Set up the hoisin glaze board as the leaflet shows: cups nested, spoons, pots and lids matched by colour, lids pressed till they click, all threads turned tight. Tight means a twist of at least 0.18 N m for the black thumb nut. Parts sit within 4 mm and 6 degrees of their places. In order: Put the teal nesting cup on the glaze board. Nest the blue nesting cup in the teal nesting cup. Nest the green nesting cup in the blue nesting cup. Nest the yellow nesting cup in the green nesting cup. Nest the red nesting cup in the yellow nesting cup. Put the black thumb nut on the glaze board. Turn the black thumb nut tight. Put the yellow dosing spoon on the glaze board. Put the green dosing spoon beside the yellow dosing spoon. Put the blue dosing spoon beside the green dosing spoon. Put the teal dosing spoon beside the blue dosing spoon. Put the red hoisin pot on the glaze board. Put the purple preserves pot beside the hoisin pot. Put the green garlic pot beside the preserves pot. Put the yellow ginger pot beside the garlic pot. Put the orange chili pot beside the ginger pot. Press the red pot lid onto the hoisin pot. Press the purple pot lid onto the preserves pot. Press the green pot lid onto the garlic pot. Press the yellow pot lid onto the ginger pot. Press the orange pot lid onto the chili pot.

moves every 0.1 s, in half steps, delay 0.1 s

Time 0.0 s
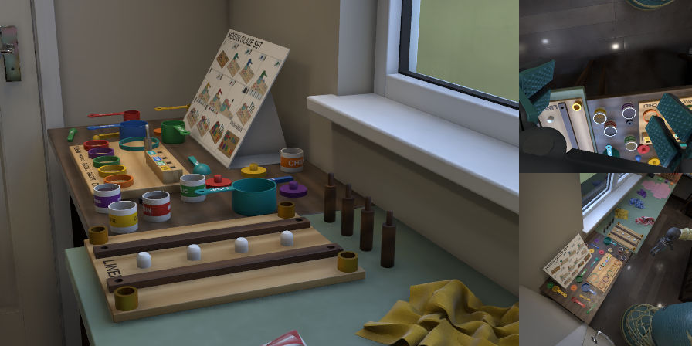C518 R380548551501600500506500600112e294473468

hold
B502500504
B506500514
B511500527
R505502504 B516501540
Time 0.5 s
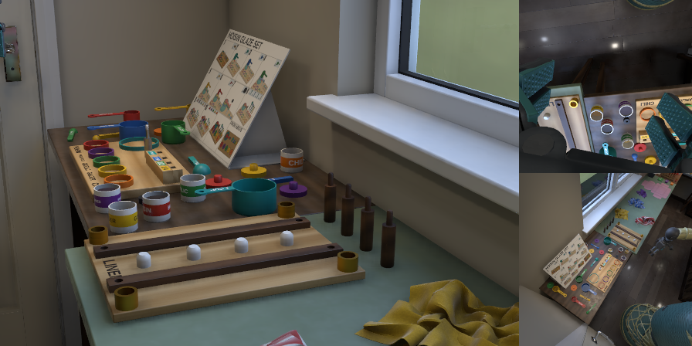C518 R385547557501600501502499600112e303473470

B520501552
R502500505 B524501560
B527502567
B529502572
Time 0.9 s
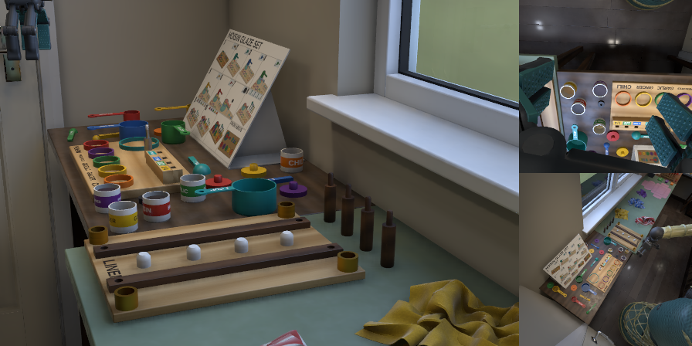C518 R402547586501600501484499599112e337473486

R500502504 B529502573
B529502571
B528502568
B525502561
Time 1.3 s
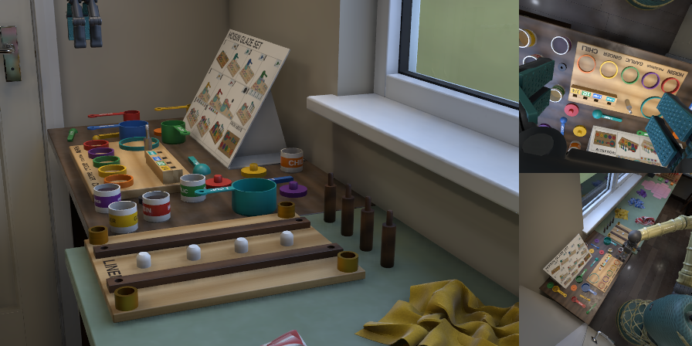C518 R415548625500600501463500593112e373473513

B521501552
B517501541
R497496497 B512501530
R499498497 B506501516
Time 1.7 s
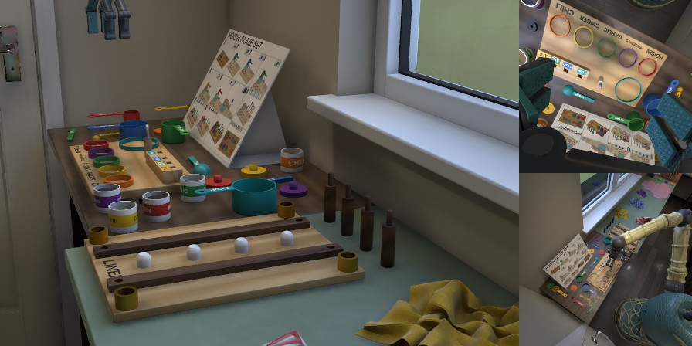C518 R419548649500600500451500587112e392473532

R498498495
hold
hold
hold
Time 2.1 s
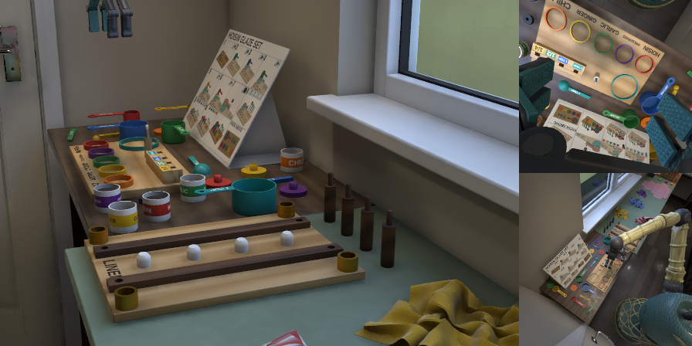C518 R419548650500600501450500587112e392473533

hold
hold
hold
hold
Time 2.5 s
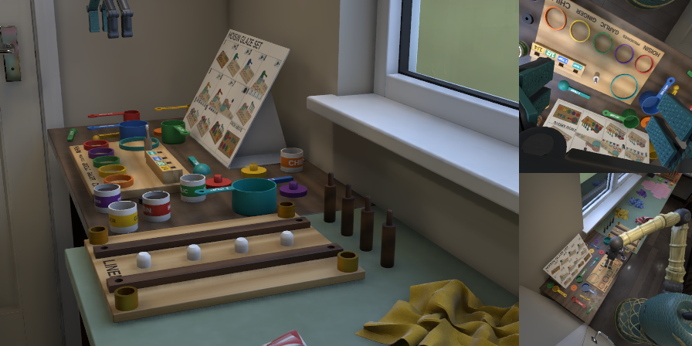C518 R419548650500600501450500587112e392473533

R507506494500500500460 B500500500
R515512482500502500460
R530524466500502500460
R543534452500502500460e510532461
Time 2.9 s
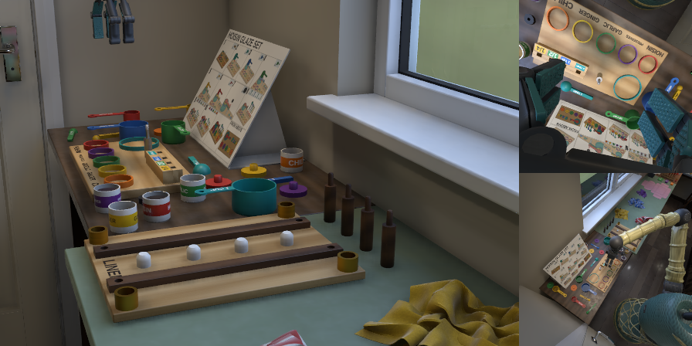C518 R422551646500600501451500587076e393475530

R558546436500504500460e515544448
R566556424500506500473e513550441
R570560419500506500500e511554442
R573560418498506499500e510556444
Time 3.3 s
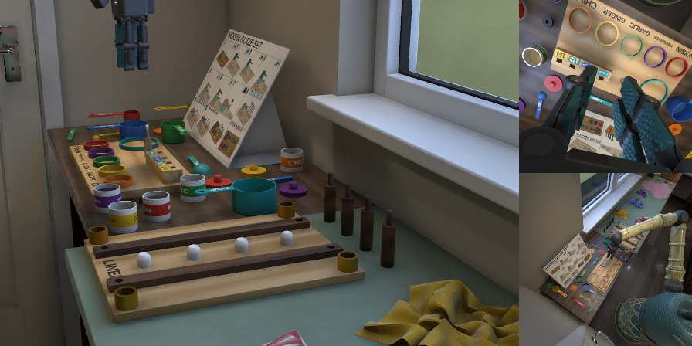C518 R436562630500600501454499589032e396486517

R573560418498506499500e509554448
R573560418498504499500e506554449
R573560418498504499500e506554455
R573560418499506497500e503552458
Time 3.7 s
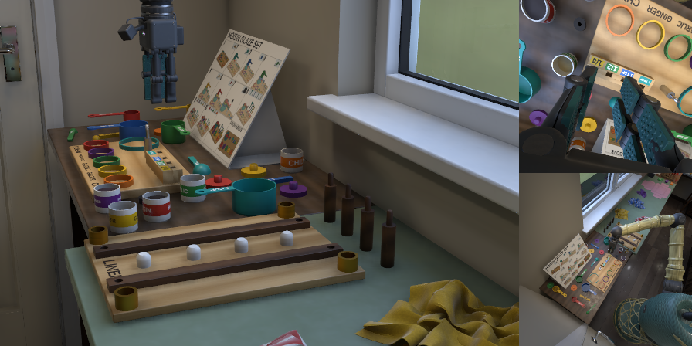C518 R452576611499600501457499590032e398499506

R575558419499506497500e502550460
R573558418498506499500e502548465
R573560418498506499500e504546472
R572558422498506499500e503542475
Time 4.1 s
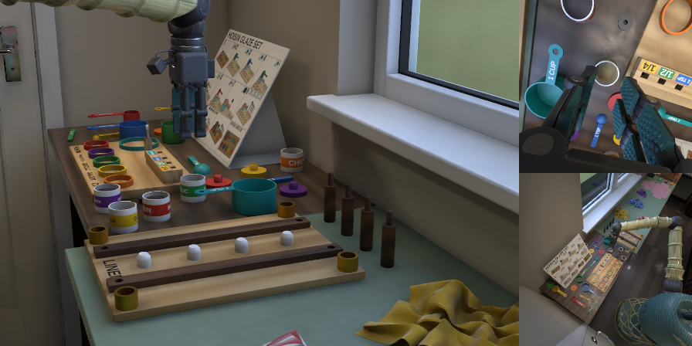C518 R469589593499600500461499592032e398510498

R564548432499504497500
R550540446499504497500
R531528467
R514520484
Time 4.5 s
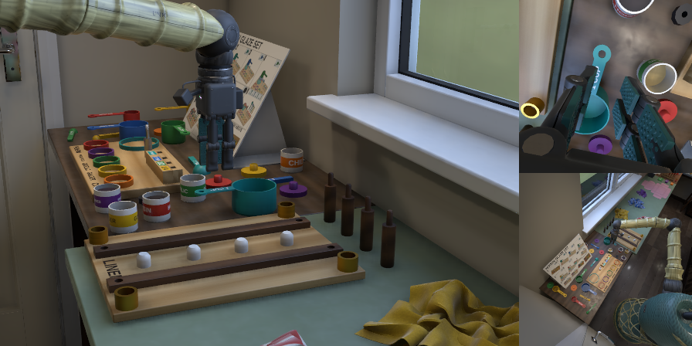C518 R480599581499600500464500593032e399516495

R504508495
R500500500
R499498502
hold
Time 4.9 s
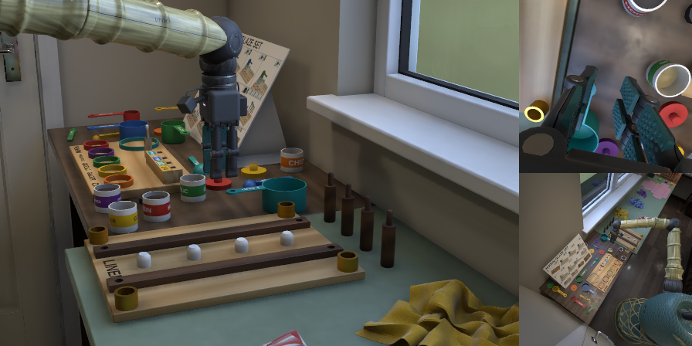C518 R480600580500600500464500593032e399516495

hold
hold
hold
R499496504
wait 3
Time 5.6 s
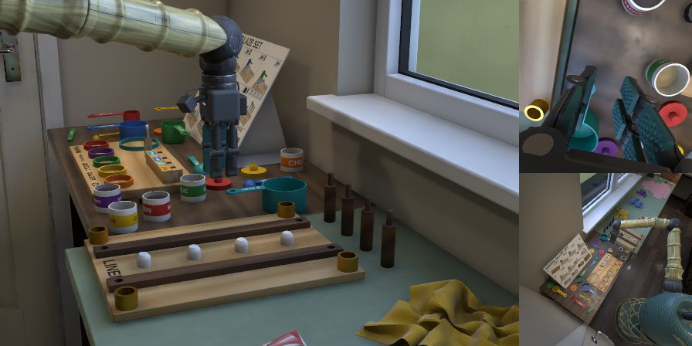C518 R480600580500600500464500593032e399516495

R506498500
R517498500
R532496501
R546494502e520498527
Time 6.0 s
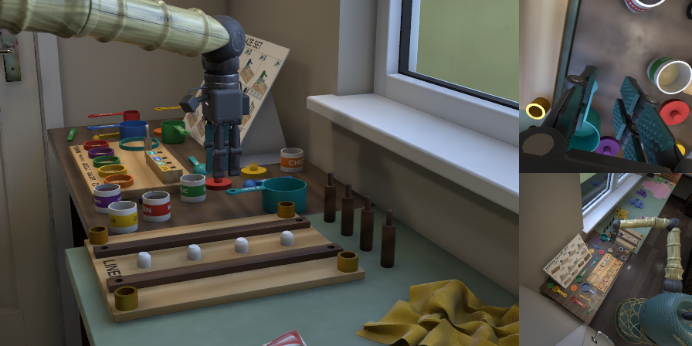C518 R483599580500600500464500593032e401515498

R552494502
R549496501
R533500502
R515506501
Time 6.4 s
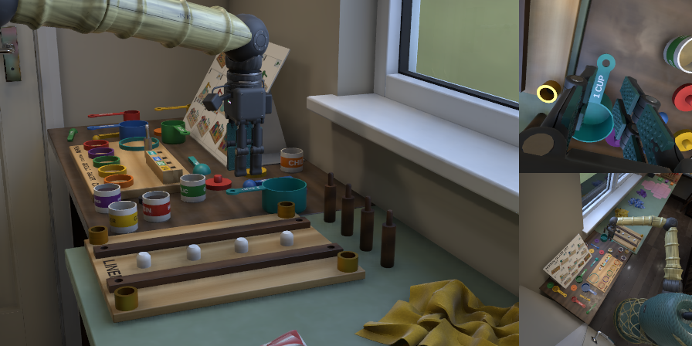C518 R494598580500600500464500593032e405514504

R504506500
hold
hold
hold
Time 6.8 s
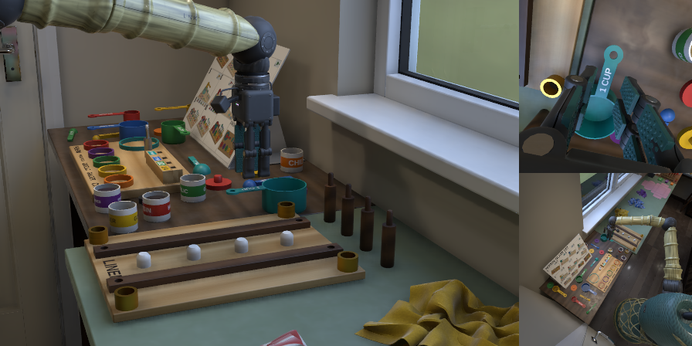C518 R495600580500600500464500593032e406514505

R496506499
R494516498500498500500
R496526499
R498530499
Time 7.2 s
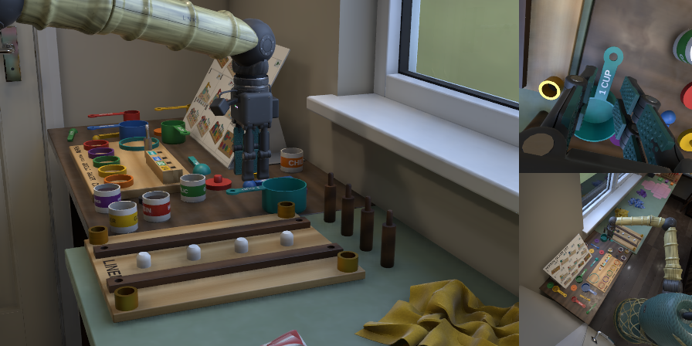C518 R495602580500600500463500593032e406515504

R500526500
R499518502
R497508501e503510497
R497500501500500500479
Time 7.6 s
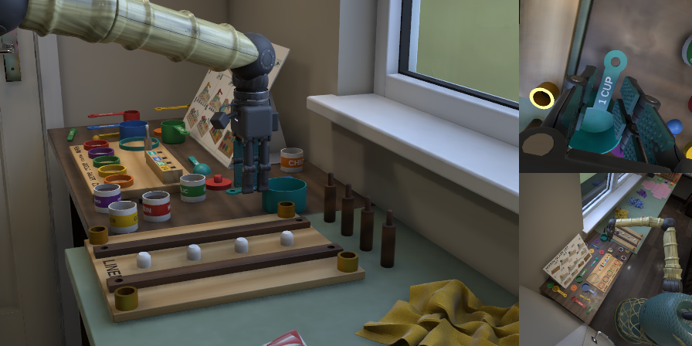C518 R495608580500600500463500593032e407517505

hold
hold
hold
hold
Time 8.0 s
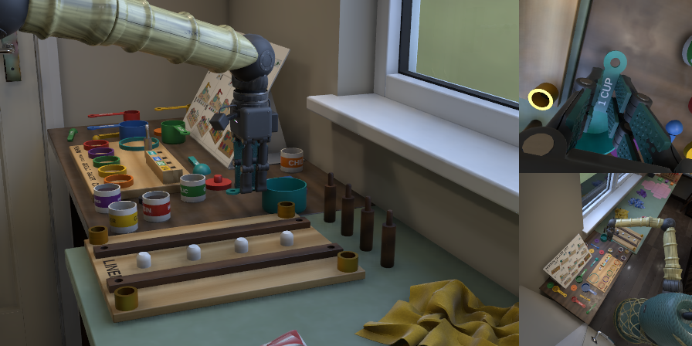C518 R495608580500600500463500593018e407517504

hold
R500498500
R500488500
R497474503
R490454515500494500500
R482440532500484500500
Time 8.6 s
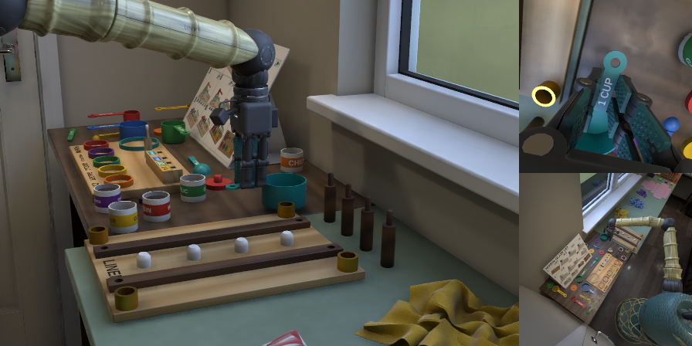C518 R494602581500600500461500592018e406515504

R464446561500472500500e499478515
R448460587500460500500e506480524
R441470602500452500500e509474533
R439474607502448501500e513472541
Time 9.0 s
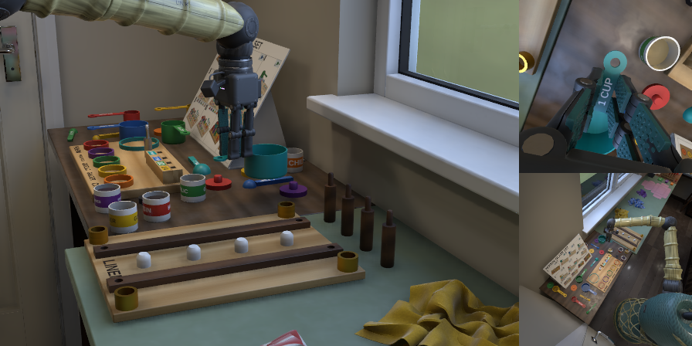C518 R484593598500600499437500578018e407510510

R437476607502448501500e515474546
R437478607502448501500e515476551
R439478607502448501500e516476555
R436478609502448501500e516476559
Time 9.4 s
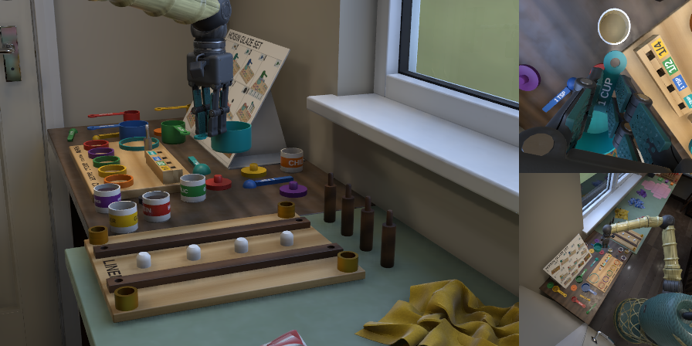C518 R471588621500600500412500547018e410504521

R432480607502448501500e516478561
R429486604502448501500e516482561
R425494598502448501500e516486561
R418504593500448500500e516488559
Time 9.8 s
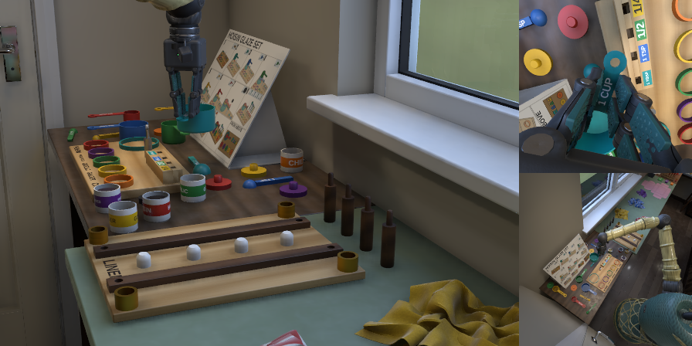C518 R455585644500600500400500509018e413499535

R413512585502450501500e515492557
R414518577502454501500e514496554
R425518564502460501500
R441516549501468503500
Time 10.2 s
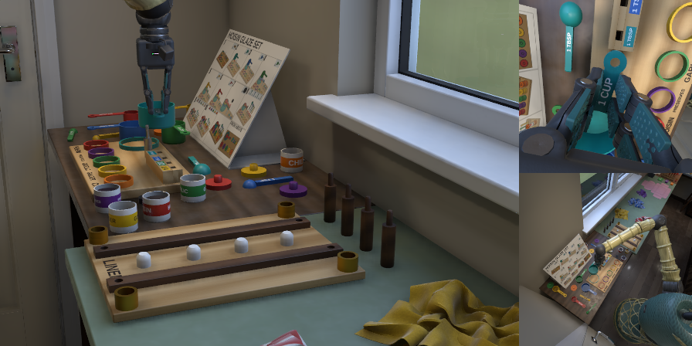C518 R437589661501600499403500474018e416497548

R463516531501480503500
R481516516502490501500
hold
hold
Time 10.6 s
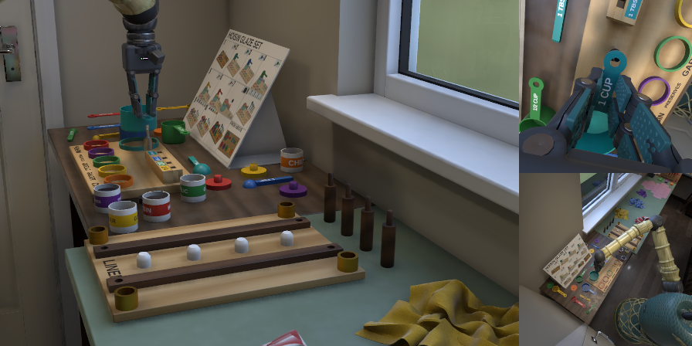C518 R432592666500600500407500464018e417497552

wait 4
R500500500
hold
hold
R500500500
hold
hold
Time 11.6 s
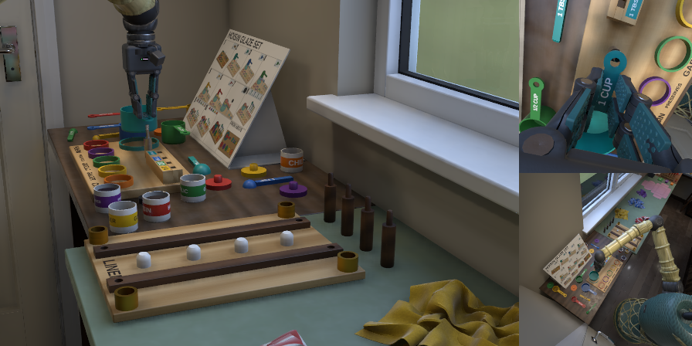C518 R432592666500600500407500464018e417497552

R496506499
R495514496
R497526497502500501500e508516496
R498534499e511520500
R498534499e509516503
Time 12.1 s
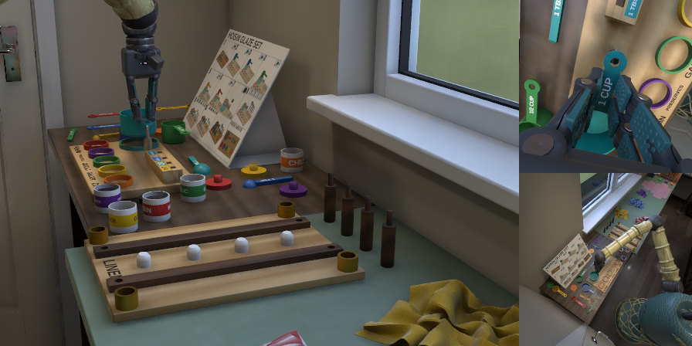C518 R432596665500600501406500465018e419500552

R500526500e507512505
R498520499
R498516499
hold
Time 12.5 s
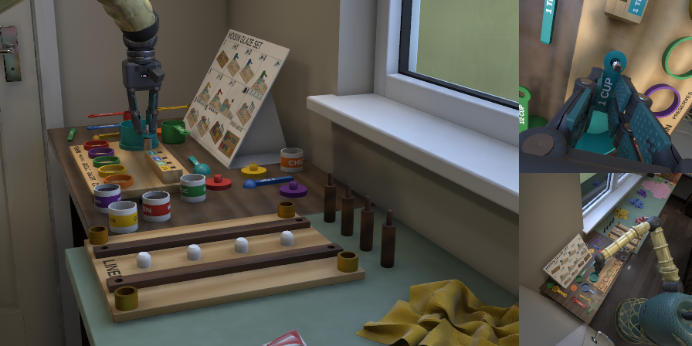C518 R432602665500600501407500464018e420502552

R499502502
hold
hold
R500500500
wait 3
R499500502500500500510
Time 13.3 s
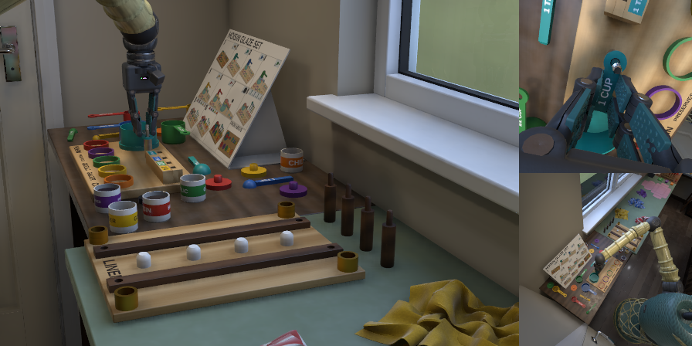C518 R432602665500600501407500464018e420502552

R499500502500500500509
hold
hold
R500496500
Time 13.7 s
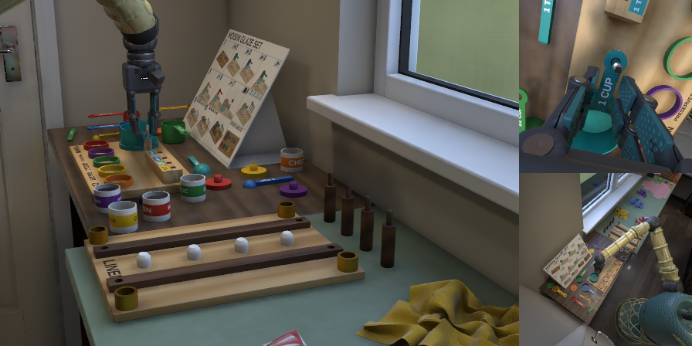C518 R432602665500600501407500465027e420502553

R497488501
R493478506500508500500
R486470520500522500500
R475472538498540499505
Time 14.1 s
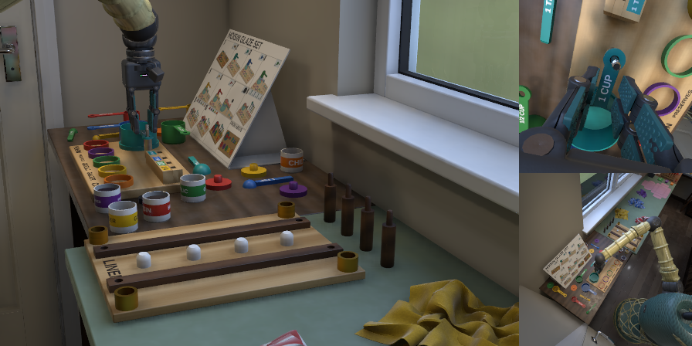C518 R431599666499600501405500469027e418499554

R461484554498558499500e486462561
R452496565499572497500e485462575
R451500569500578500500
R450498571500580500500
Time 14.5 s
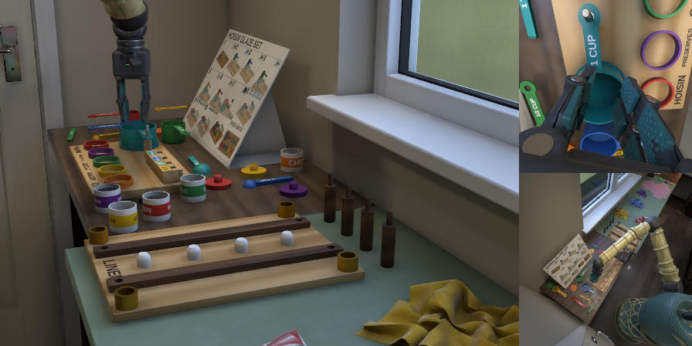C518 R422596678500600500401500515032e415489570

R446500570500580500500e467454590
R445502567500578500500e465460587
R448504564500578500500e459460587
R452504559500572500500e457464582
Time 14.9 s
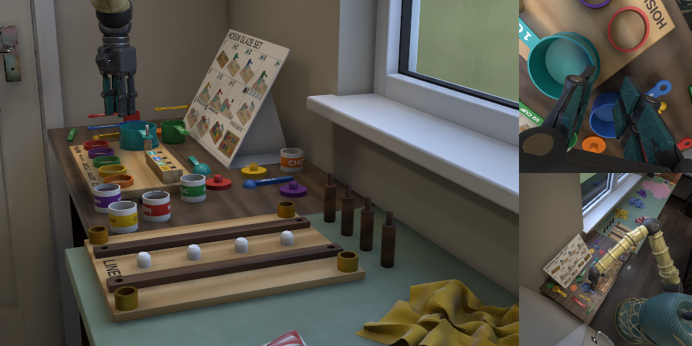C518 R411597693500600500427500569032e406480591

R458504550500560500500e462472569
R469504538500546500500e470480551
R482510521502528501500e483492530
R490512509502512501500e493500514
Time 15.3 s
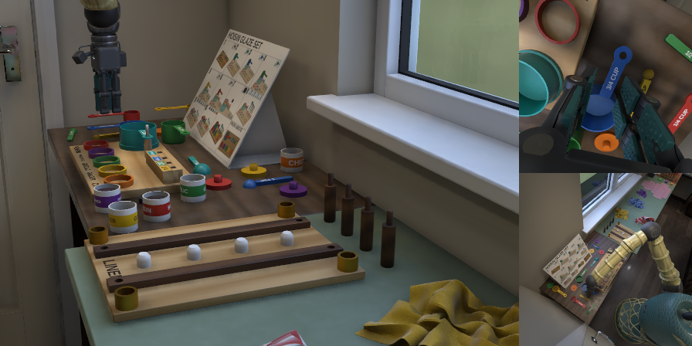C518 R403598703500600499462500592032e400475603

Re498500506
hold
hold
hold
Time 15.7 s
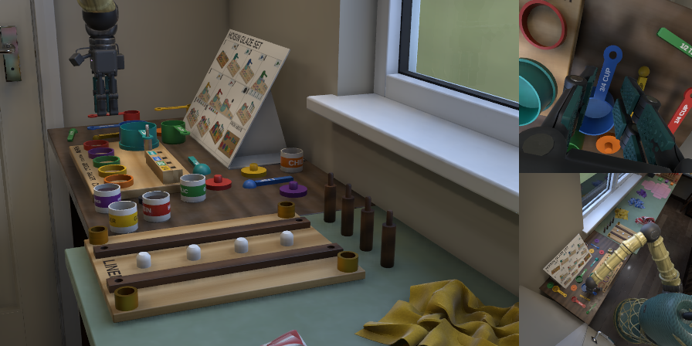C518 R402599704500600500464500593032e399475604

R499508497
R497518497
R496530499e506510513
R498536499e509514516
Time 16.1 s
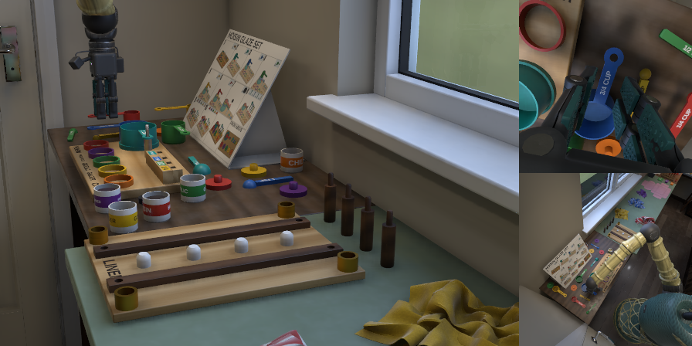C518 R401603704500600500464500593032e400476605

R500530500e506512513
R500518500e504508508
R500508500e502504505
R500504500501500498479e499502502
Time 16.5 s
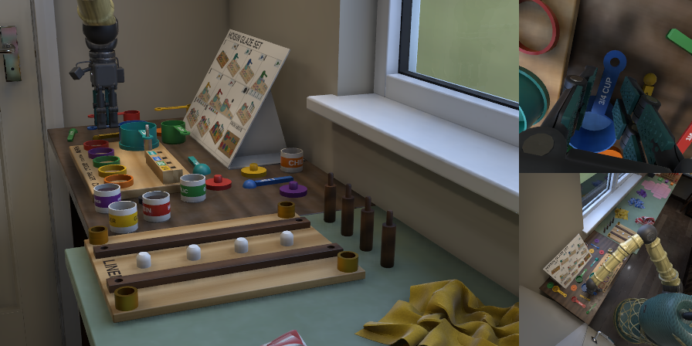C518 R401608704499600500464500593032e401478607

hold
hold
hold
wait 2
R500496500
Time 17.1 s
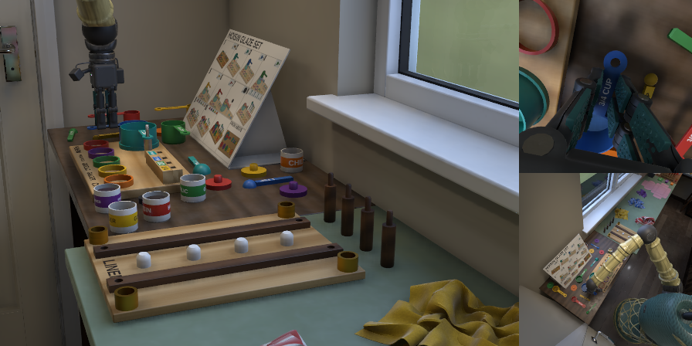C518 R401608704500600500464500593018e401478607

R500488500
R503476497500496500500
R510460489500486500500
R523446479500472500500
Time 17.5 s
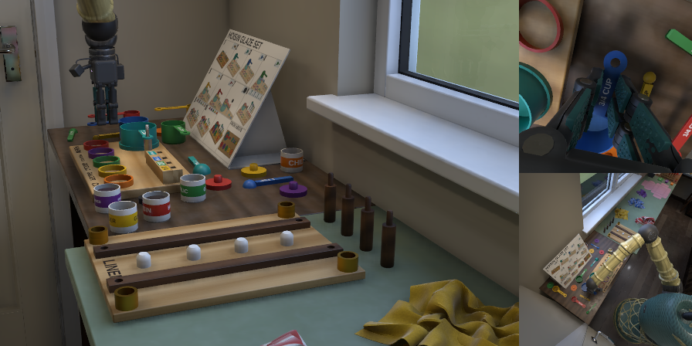C518 R403603703500600500460500591018e401477603

R539436465500454500500e526506424
R550432452498438499500e535518406
R556440442500426500500e537526401
R556452435500420500500e536532398
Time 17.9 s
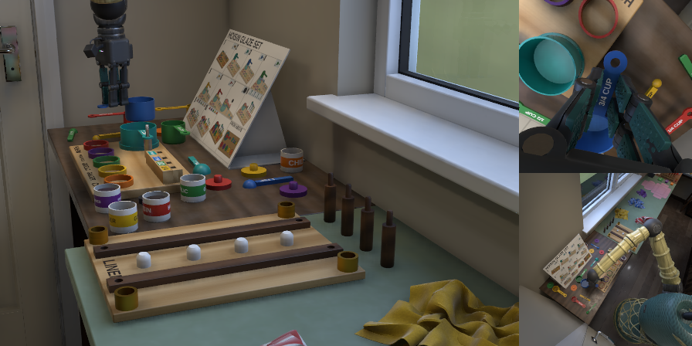C518 R413589693500600501424500565018e407480583

R554472430500418500500e534540404
R552488428498418499500e532546407
R549498426498418499500e528548412
R545504429500422500500e522548417
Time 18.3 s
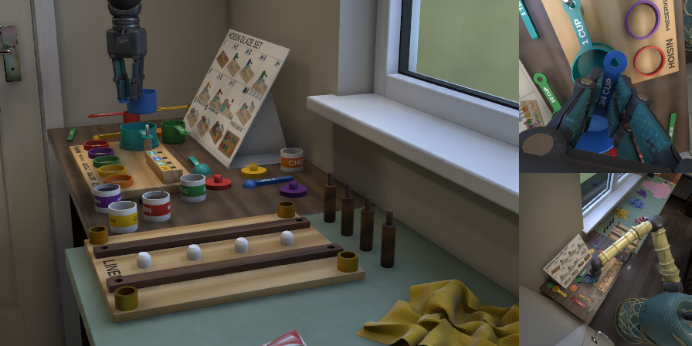C518 R424585677500600501400500508018e414489562

R537504439500432500500e516542429
R531504452500446500500e511534447
R519508471500466500500
R509510486500482500500
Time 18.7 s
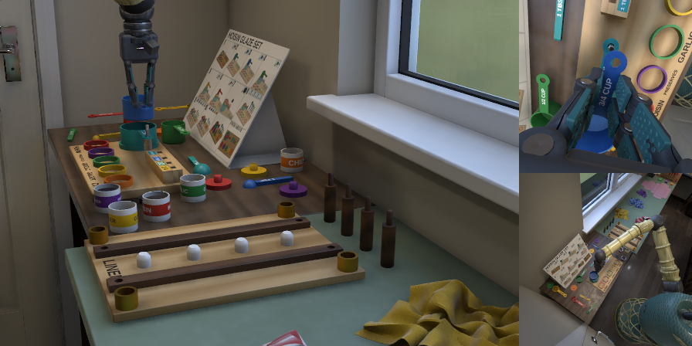C518 R431586666500600501405500468018e417497550

R501508496
hold
hold
hold
R499506502
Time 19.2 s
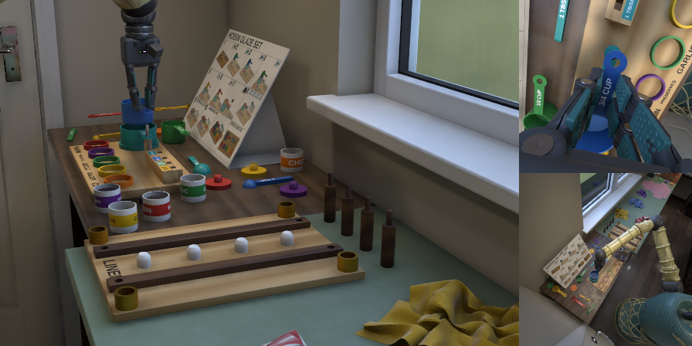C518 R432587665500600501406500465018e417498549

R499514502
R499524502
R500532500
R498536499e509516505
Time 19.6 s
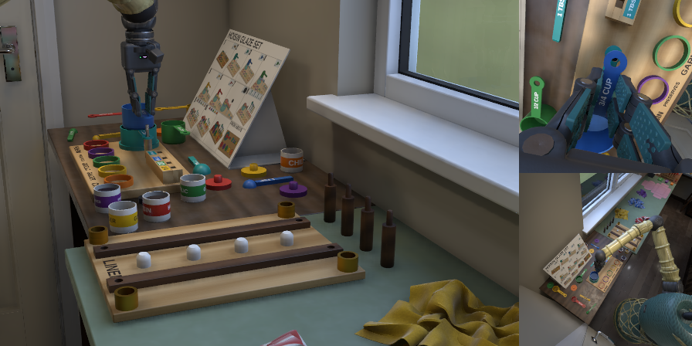C518 R432593665500600501406500465018e418499550

R498534499e509518505
R500528500e508514507
R500524500e507510505
R497520501e505508504
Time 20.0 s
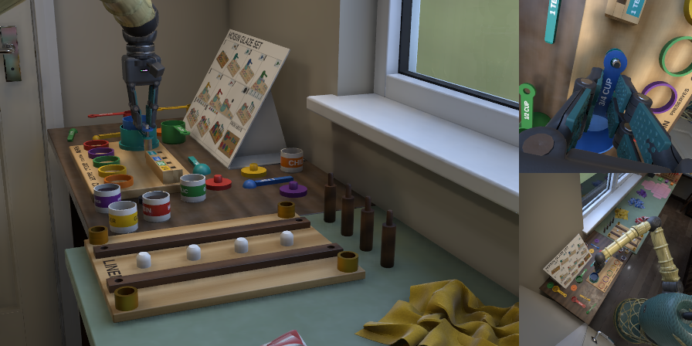C518 R432599665500600501406500465018e420502551

R497514501
R500506500
hold
hold
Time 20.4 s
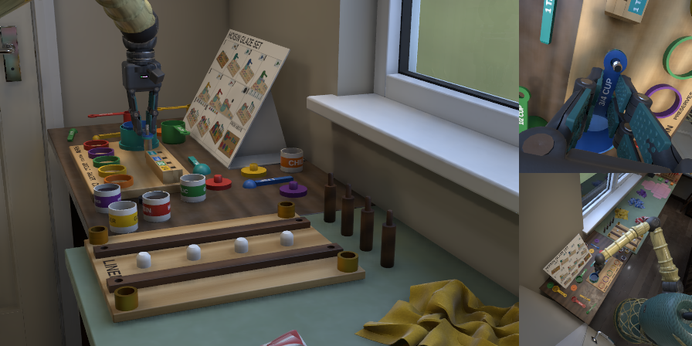C518 R432601665500600501406500465018e420503552

hold
R499498502500500500510
R499498502500500500509
hold
R498500499
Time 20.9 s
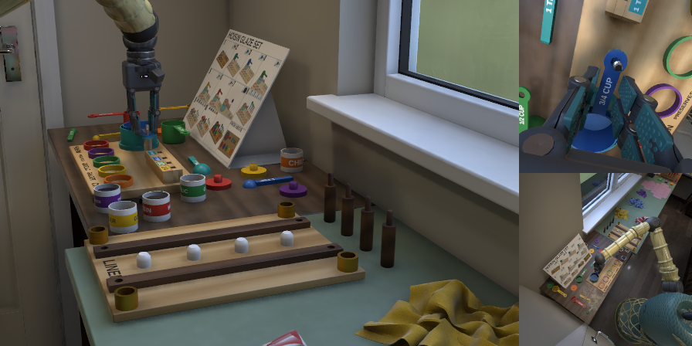C518 R432601665500600501406500465027e420503552

R498496499
R500486500
R507476511
R514468525498498499500
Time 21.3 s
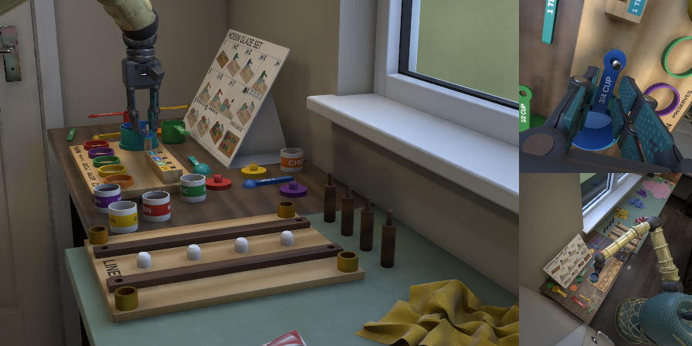C518 R432598666500600501406500465027e420502552

R528474546498498499505e506496543
R543488569500498500500e514508567
R552504583500496500500e515514585
R550510589e515516591
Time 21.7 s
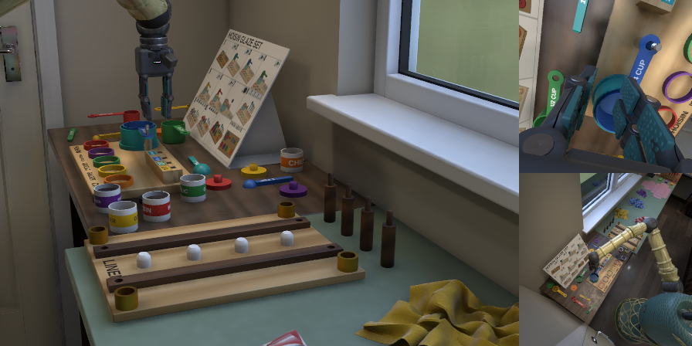C518 R441595679500600500407500463032e422502566

R543510580e512518583
R535510566501498498500e508518569
R523512547
R512512526
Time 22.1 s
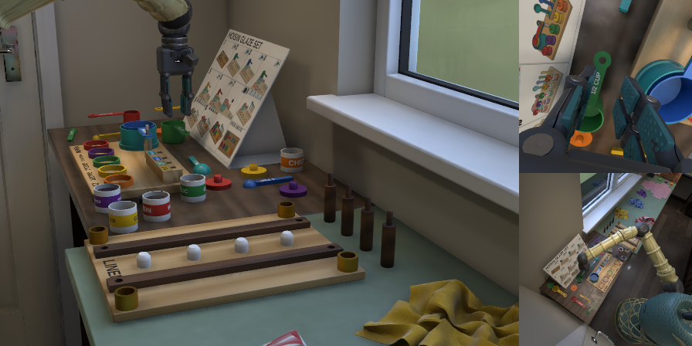C518 R449598694500600500408500461032e424506581

R505510508
R501504503
R500502500500500500500
R500500500
